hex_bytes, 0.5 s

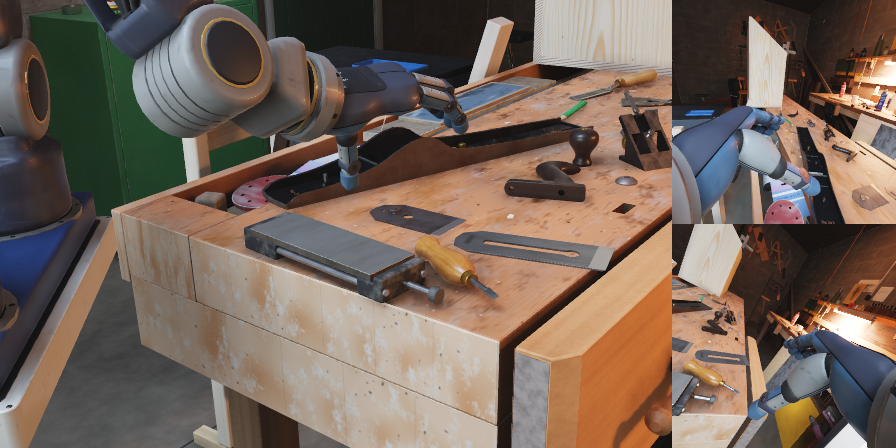R 43 202 686, 29 80 52, 83 -48 28, 81, tips 13 -10 103, 18 89 104, 3 90 105, -11 90 102. L -210 119 1241, 78 49 -40, -56 23 -80, 81, tips 13 10 103, 18 -89 104, 3 -89 105, -11 -90 102. Camera 412, -2 37 93, 100 5 0

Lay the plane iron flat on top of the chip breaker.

89DB3EDCB9EF68640F0008008008008008008008008008008008008007FE7FC803801800800000800800800800800800800800800800800800
